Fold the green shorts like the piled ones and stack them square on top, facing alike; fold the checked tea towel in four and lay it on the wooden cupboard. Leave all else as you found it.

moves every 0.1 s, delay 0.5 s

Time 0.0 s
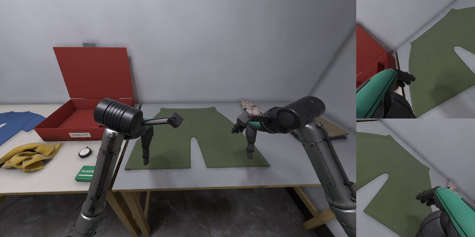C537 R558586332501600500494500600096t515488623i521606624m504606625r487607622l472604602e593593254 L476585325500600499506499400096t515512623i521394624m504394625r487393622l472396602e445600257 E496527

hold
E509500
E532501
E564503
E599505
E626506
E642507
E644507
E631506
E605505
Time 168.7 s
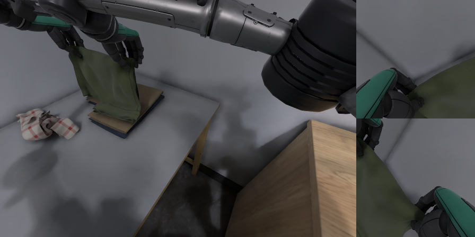C545 R459541346502598520505480598003t511542622i520559626m504561626r487554622l472553609e539511286 L412542370506598521468522408000t521456622i520438626m503444624r487449622l473446609e389542267 E500527

R493481483e496484491 L492482483499499500500
R493482483499499500500e495483490 L493483482
R492482483e493485490 L493481482499500501500
R492481482e493488491 L493482482
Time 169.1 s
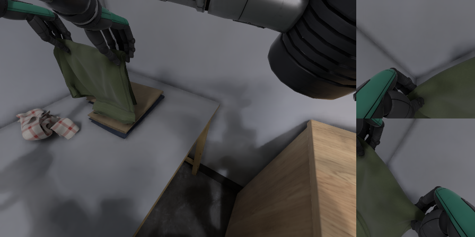C545 R457535340502598520504480598003t511542622i520559626m504561626r487554622l472553609e537505283 L410536364506598519468520408000t521456622i520438626m503444624r487449622l473446609e387540264 E500527

R493482482499500501500e494487490 L493483482
R493482483e494483487 L493483482499500500500
R493483483e494486488 L493483483
R493482483500499500500e494489490 L493483484
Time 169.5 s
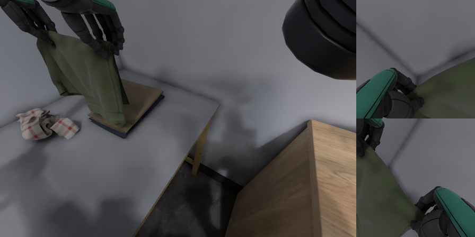C545 R453528333501598518503482598003t511542622i520559626m504561626r487554622l472553609e535499280 L406529357506598519468520407000t521456622i520438626m503444624r487449622l473446609e384537261 E500527

R494485485e495490490 L494486484
R495488488e496490490 L496488488
R497491491e497491491 L497491491
R499494495499500500500e498495495 L498495495
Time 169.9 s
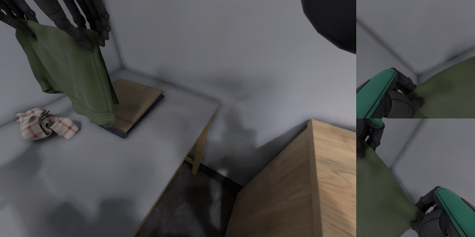C545 R450521326501598518503482598003t511542622i520559626m504561626r487554622l472553609e532493275 L403522350506598518468519407000t521456622i520438626m503444624r487449622l473446609e382534258 E500527

L499498498499500500500
hold
hold
hold
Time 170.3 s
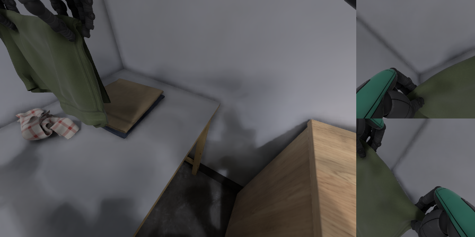C545 R448516321501598517502482598003t511542622i520559626m504561626r487554622l472553609e530489271 L401517345506598518468519407000t521456622i520438626m503444624r487449622l473446609e381533257 E500527

hold
R500502499 L501501499
R501506499 L501505499
R501510500 L500509500
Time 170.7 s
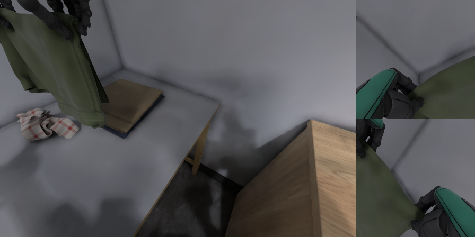C545 R448515320501599517502483599003t511542622i520559626m504561626r487554622l472553609e530488271 L401517345506598517468518407000t521456622i520438626m503444624r487449622l473446609e381533257 E500527

R501512500501500501500 L500512501
R501514500 L501513501
R502514501 L502514501
R502514501 L502514502
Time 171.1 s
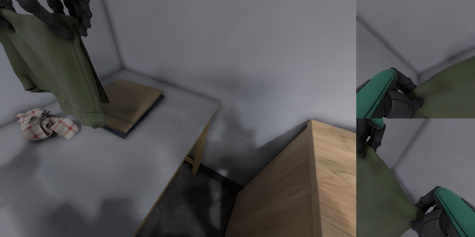C545 R448517320501599517502483599003t511542622i520559626m504561626r487554622l472553609e530489271 L401518345506598517468518407000t521456622i520438626m503444624r487449622l473446609e381533256 E500527

R502514501 L502514502
R502513502 L501513503
R502513503e503502502 L502512504500501500500
R503512505501501500500 L503512505
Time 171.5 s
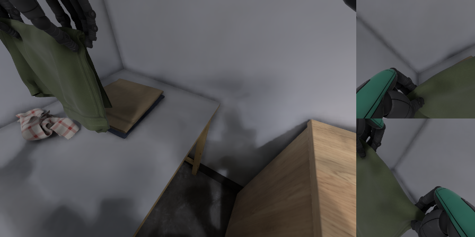C545 R448522321500598518502482598003t511542622i520559626m504561626r487554622l472553609e532490273 L401523345506598517468518407000t521456622i520438626m503444624r487449622l473446609e379535254 E500527

R504512506 L504512506
R505512508 L504511508501500500500
R505511509 L505511509
R506511509501500500500e505509508 L505512510501500500500
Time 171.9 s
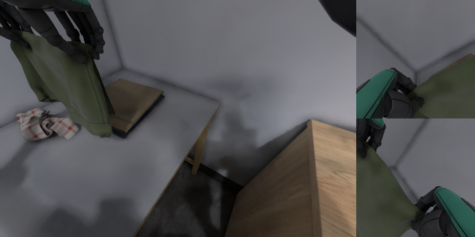C545 R449528322500598518502482598003t511542622i520559626m504561626r487554622l472553609e533492275 L402529346506598517468518407000t521456622i520438626m503444624r487449622l473446609e379538252 E500527

R506511510e506513510 L505511511
R506511511e505512509 L506510511
R507511512 L507510512501500500500
R507510512501501500500 L506510512
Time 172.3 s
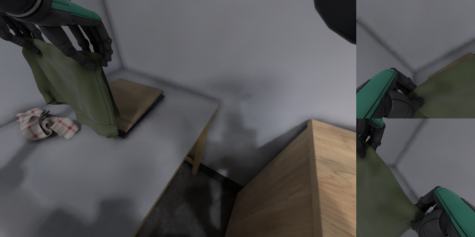C545 R451534325500598519503481598003t511542622i520559626m504561626r487554622l472553609e535493277 L404535350506598517467518407000t521456622i520438626m503444624r487449622l473446609e379539252 E500527

R507510512e505511507 L506510512
R507510512e505515509 L506510512501501500500
R507510512501500500500e505513508 L506509512
R506509511 L507509511
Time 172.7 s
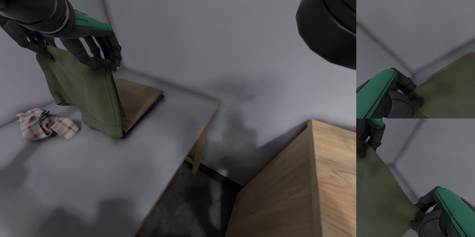C545 R453539330500598519503481598003t511542622i520559626m504561626r487554622l472553609e537498280 L406540355506598518467519408000t521456622i520438626m503444624r487449622l473446609e380541255 E500527

R506509510 L506508510501500499500
R506509510501501500500e504510505 L506509511
R506510511e504514507 L506509512
R506509512e504513506 L506509512e505503507
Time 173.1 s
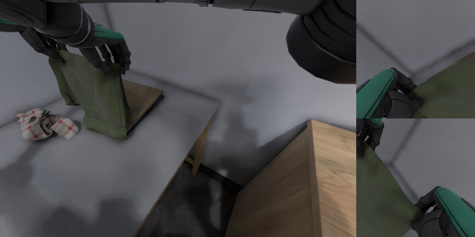C545 R456543335501598521503479598003t511542622i520559626m504561626r487554622l472553609e539503283 L409545360506598519466520408000t521456622i520438626m503444624r487449622l473446609e382543258 E500527

R507508512 L507508512501500500500
R507505511501501500500 L506505512
R507508510 L507508510
R507509511 L506509512501499500500
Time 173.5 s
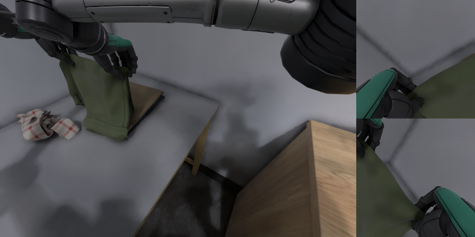C545 R458547339501598522504478598003t511542622i520559626m504561626r487554622l472553609e541507285 L411548364507598520466521408000t521456622i520438626m503444624r487449622l473446609e385545261 E500527

R507509512e504510504 L506509512
R506509511501501500500e503516505 L506509511501500500500
R506509510 L506508511
R506509509 L506509511
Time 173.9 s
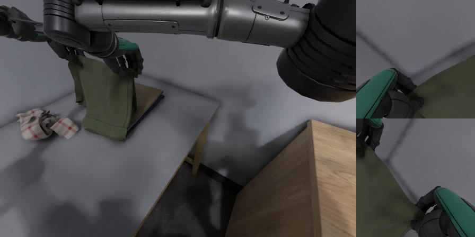C545 R460550344501598522505478597003t511542622i520559626m504561626r487554622l472553609e542510287 L414551369507598520466521408000t521456622i520438626m503444624r487449622l473446609e387546264 E500527

R506510510 L506510510501500500500
R506510510501501500500 L506509510
R506510510 L505510510501500500500
R506510510 L506509511501500499500
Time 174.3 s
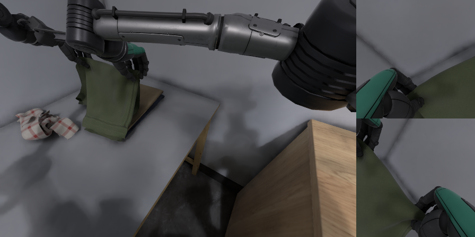C545 R463555350501597523506477597003t511542622i520559626m504561626r487554622l472553609e543515288 L416556375508597521466522409000t521456622i520438626m503444624r487449622l473446609e390547267 E500527

R506511510e503515503 L506510510501500499500
R506510510501501500500e502515503 L506510510
R506511509 L505511510501500500500
R506511509501501500500 L505510510
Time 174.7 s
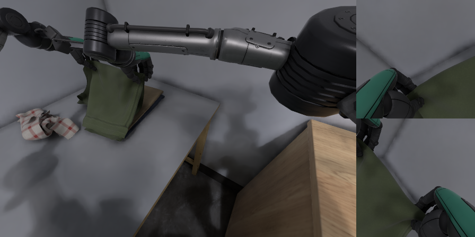C545 R465558353502597523507476597003t511542622i520559626m504561626r487554622l472553609e544518289 L419560378508597522466523409000t521456622i520438626m503444624r487449622l473446609e393548269 E500527

R506511509 L505510510502501500500
R506510509 L505510510
R506511509500501500500 L506511509
R505511509 L505511509
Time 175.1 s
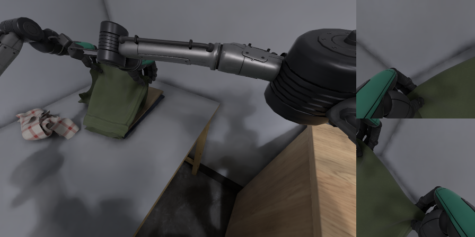C545 R468563357502597524507476597003t511542622i520559626m504561626r487554622l472553609e545523290 L421564382509597523466524409000t521456622i520438626m503444624r487449622l473446609e396550272 E500527

R505511509501501500500 L505511509
R505511509501501500500 L505511509
R505512509500502500500 L505511509
R505512508e498514500 L504512509
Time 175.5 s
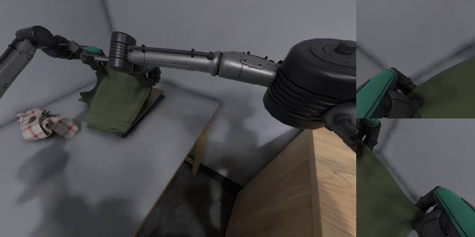C545 R470568362502597524509476597003t511542622i520559626m504561626r487554622l472553609e546525290 L423570387509597524465526410000t521456622i520438626m503444624r487449622l473446609e399551274 E500527

R505512508500501500500 L504512509
R505512508 L504511508
R504511507501501500500 L504510507
R503508505 L503508506
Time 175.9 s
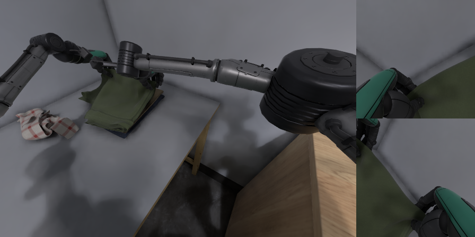C545 R472573365502597524510476596003t511542622i520559626m504561626r487554622l472553609e545528290 L425574390509597524465526410000t521456622i520438626m503444624r487449622l473446609e403552277 E500527

R503506504500501500500 L502506504
L501503502
hold
hold
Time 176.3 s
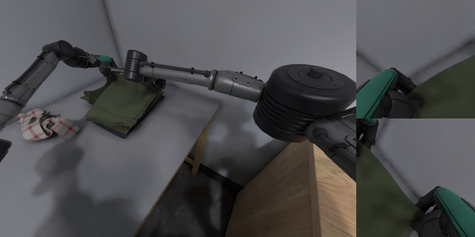C545 R474579369503597524512475596003t511542622i520559626m504561626r487554622l472553609e544533290 L427580394509597524465526410000t521456622i520438627m503444624r487449622l473446609e407552279 E500527

hold
R501500501t509533482i499476489m501485493r501498499l500501500 L501499501t500468482i500527489m502509496r500499500
R501499502t507518493i500486494m500490496r500501499l500504500 L501499502t497483492i500518493m501505498r500496500l500497500
R500499502t504497501i500499498m500499498r500507499l500509500 L501499503t495505501i502504498m501496501r501492500l500493500
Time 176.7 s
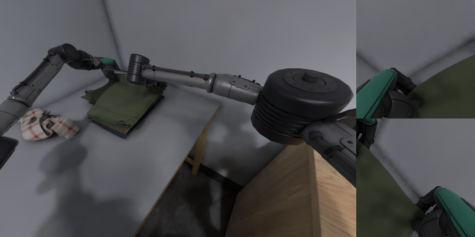C545 R474580370503597524512476596003t511542622i520559626m504561626r487554622l472553609e544534291 L427581395509597524465526410000t521456622i520438627m503444624r487449622l473446609e408553280 E500527

R500498502t503492502i499501499m500498499r500505499l500507500 L501498503t494509502i503504499m500498501l500493500
R500498502t504486502i499506500m500504499r501510500l500508500 Lt494515502i501497499m500492500r500491500l500492500
R500498503t503491501i499503500m500501499r501505500l500503500 L501498502t495509501i500500499m500497500r500497500l500497500
R500498502t502488501i499507500m500506500r500507500l500507500 L501498502t498510500i500494499m500494500r500494500l500493500
R500498502t500498500i500502500m500502500r500502500l500503500 L502498502t500502500i500498500m500499500r500498500l500497500
R500498502t499495500i500506500m500507500r500506500l501508500 L501499502t501505500i500493501m500494500r500493500l500492500
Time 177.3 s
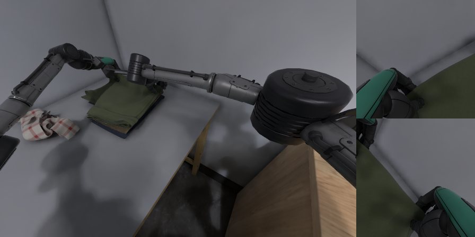C545 R474580371503597524512476596006t513539623i522560625m504561626r487558621l472560609e544534290 L427581396509597524465526410005t519460623i521439626m504441625r488443622l473442609e409552281 E500527

R500498502t499500500i500502500m500503500r500502500l501503500 L501499502t501501500i500498501m500497500r500497500l500497500
R500499502t499494500i500507500m500507500r500507500l500507500 L501498502t501506500i500493500m500493500r500492500l500492500
R501499502t500498500i500502500m500502500r500502500l500502500 L501498502t501501500i500499500m500499500r500498500l500499500
R501498502t500494500i500506500m500506500r500507500l500507500 L501498502t500506500i500494500m500495500r500494500l500494500
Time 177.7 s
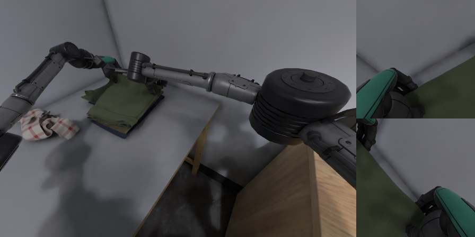C545 R474579372503597524512476596025t516526625i520566625m504565625r488566621l472567609e543534290 L428580397509597524465526410022t514473625i521436625m504435625r488436622l473434609e410551281 E500527

R501498502t500498500i500501500m500502500r500501500l500502500 L501498502t500501500i500499500m500499500r500499500l500499500
R500498502t500493500i500506500m500506500r500506500l500506500 L501498502t500506500i500494500m500493500r500494500l500494500
R500499502t500494500i500506500m500506500r500506500l500506500 L501499502t500508500i500493500m500492500r500493500l500493500
L501499501r500493500
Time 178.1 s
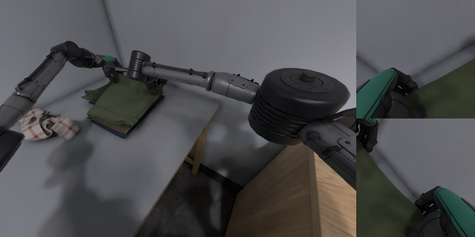C545 R474579373503597524512476596034t515522625i521572625m504571625r488572622l472574609e542534290 L428580398509597524465526410032t515477625i521430626m504430625r488429622l473427609e412550282 E500527

hold
Ll500499500
hold
hold
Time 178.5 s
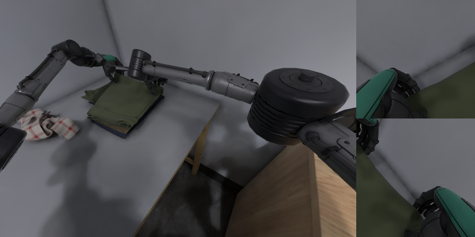C545 R475578374503597524512476596045t515517625i521576626m504577625r488577622l472579609e542534290 L429580398509597524465526410041t515481625i521425626m504425626r488424622l472422609e413549283 E500527

hold
R501494500 L500494501
R501488501 L501488501
R501481501 L501482501
R501479501 L501479500
R501475500 L500475500
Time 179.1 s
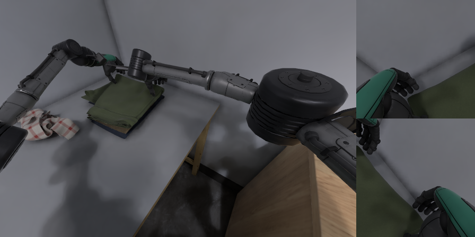C545 R475578374503597524512476596051t515514625i521580626m504580625r488581622l472583609e542534290 L429580399509597524465526410052t515487625i521420626m504420626r488419622l472417609e413549283 E500527

R501474500 L500473499
R502474497 L499474497
R504474495e507485500 L498474495
R507475492 L497475492
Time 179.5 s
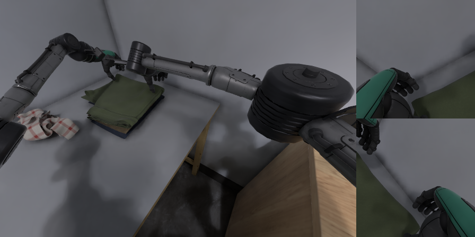C545 R475572374503597524512476596051t515514625i521580626m504580625r488581622l472583609e542531290 L429574399509597524465526410052t515487625i521420626m504420626r488419622l472417609e414546284 E500527

R510476490 L496475489e488493495
R511477488 L495477487e486494493
R511480487 L495480487
R509485488 L496485489
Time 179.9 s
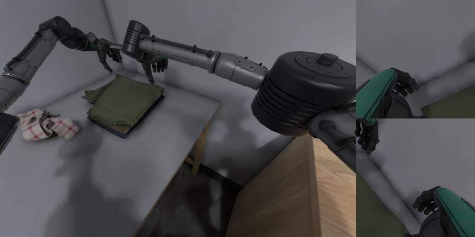C545 R476561373503597524512476596051t515514625i521580626m504580625r488581622l472583609e543526290 L429563398509597524465526410052t515487625i521420626m504420626r488419622l472417609e413542285 E500527

R507489491 L497489492
L498494495
R501498498
hold
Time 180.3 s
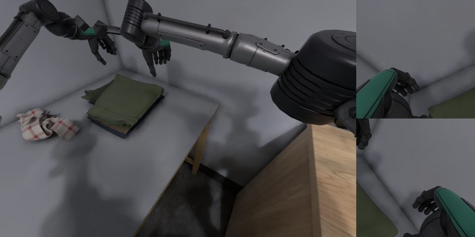C545 R480552369503597525512475596052t515514625i521580626m504580625r488581622l472583609e550522290 L427554394509597525465526410052t515487625i521420626m504420626r488419622l472417609e408540282 E500527

hold
hold
hold
E509500
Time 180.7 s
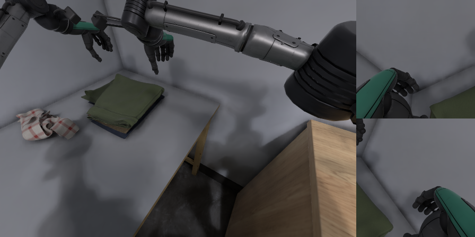C545 R482550367503597524512475596051t515514625i521580626m504580625r488581622l472583609e553520290 L426551392509597524465526410052t515487625i521420626m504420626r488419622l472417609e406540281 E500527

E533500
E565500
E592500
E602500
E590500
E560500
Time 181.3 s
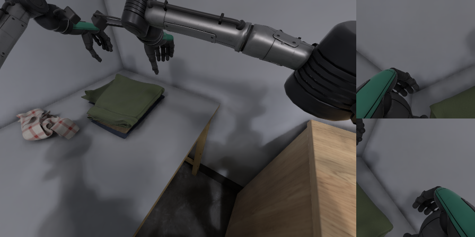C545 R484549367503597524513475596051t515514625i521580626m504580625r488581622l472583609e554520289 L428551393509597524464526410052t515487625i521420626m504420626r488419622l472417609e407540282 E501527

hold
hold
hold
hold
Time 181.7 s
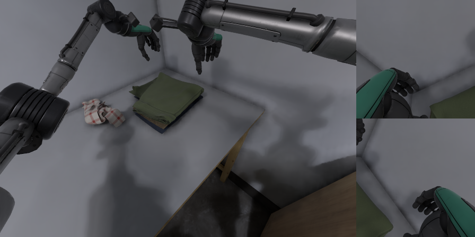C543 R537550362512597521548475584051t515514625i521580626m504580625r488581622l472583609e573521264 L495551407517597519433526430052t515487625i521420626m504420626r488419622l472417609e434540313 E524527

hold
hold
R506500494500501500500t500505500i500497500m500497500r500497500l500497500 L498498491
R513500487499503501500t500506500i500495500m500495500r500495500l500495500 L496497480499499500500
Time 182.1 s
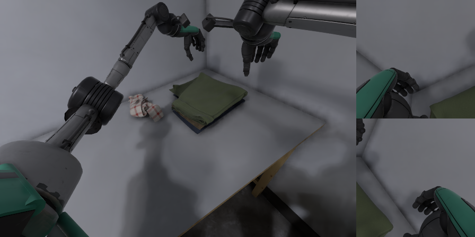C542 R551550357514597520557475579051t515514625i521580626m504580625r488581622l472583609e577521256 L514552406519597517426526438052t515487625i521420626m504420626r488419622l472417609e443541319 E530527

R520500480499504501500i500495500m500495500r500495500l500495500 L493497469499498501500
R524500476498504502500t500501500i500499500m499500500r500496500l500496500 L492496461498498501500
R529501471498505502500t500508499i500496500m500499500r500497500e528500481 L490496454498498502500
R531501469498506502500t500501500i500498500m500498500e529498477 L489495450498498502500
R533501467497506502500t500505499i500496499e529498474 L489495448498498502500
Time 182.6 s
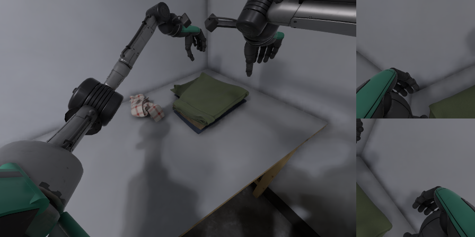C542 R555550354514597519559476577043t515518625i521577626m504577625r488577622l472579609e579521255 L513551401519597517427526437052t515487625i521420626m504420626r488419622l472417609e440543319 E530527

R533501467497506502500t500497500i501500500m500498500 L489494448497498502500
R533501467497506502500i500501500 L489495448497498502500e470495488
R532501468497506502500 L489495449497498502500
R530501470497505502500 L489496452497498502500
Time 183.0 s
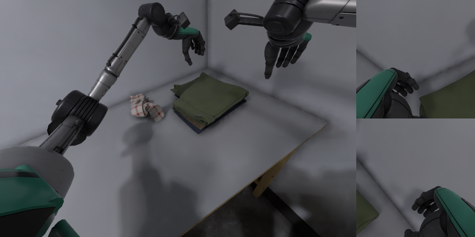C542 R566551342513598516565479573036t515523624i521573626m504575625r488574622l472576609e590521247 L509549383517597516429523434052t515487625i521420626m504420626r488419622l472417609e426547315 E530527

R527501473498505502500 L491496457498498501500
R522501479498504501500 L493497466498499501500
R517500484498503501500 L494497475498499501500
R509500491 L496498486
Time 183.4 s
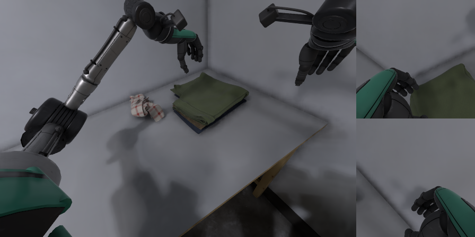C542 R580551329512599512571483568038t515521624i521573625m504573625r488574622l472576609e601522236 L504547362514598515430520431052t515487625i521420626m504420626r488419622l472417609e413546310 E530527

hold
R500500500
hold
hold
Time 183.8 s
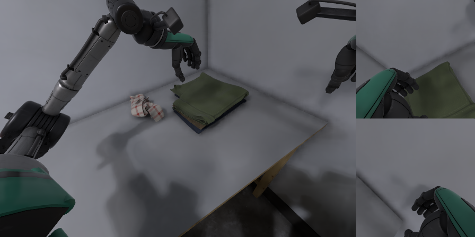C542 R587552321511599510575486565038t515520624i521574625m504573625r488574622l472576609e607524228 L501545350513598513431518430052t515487625i521420626m504420626r488419622l472417609e407544307 E530527

hold
B500500502
B498500509
B496501520
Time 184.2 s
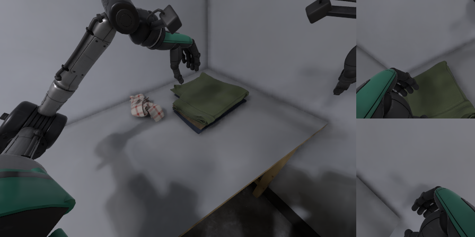C542 R588552320510599509575486565038t515520624i521574625m504573625r488574622l472576609e607524227 L501545349512598512431518429052t515487625i521420626m504420626r488419622l472417609e406544307 E530527

B493501531
B491502541
B488502550
B486503557
L499500499 B483503565
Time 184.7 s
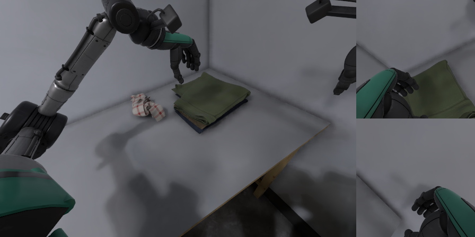C542 R588552320510599509575486565038t515520624i521574625m504573625r488574622l472576609e607524227 L501545349512598512431517429052t515487625i521420626m504420626r488419622l472417609e406544307 E530527

B482503572
B481502577
L500499499 B481502581
B480502584
